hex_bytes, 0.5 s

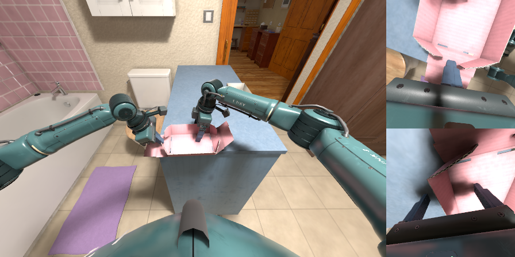R 19 411 446, -23 97 4, 5 6 -100, 100. L -132 397 368, 31 92 24, 13 21 -97, 0. Base. Head 0 42. Camera 1289, 0 67 74, 100 0 0

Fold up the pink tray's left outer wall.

80080080080080080016A71BBD18B5A1870284EFFF800800800800800
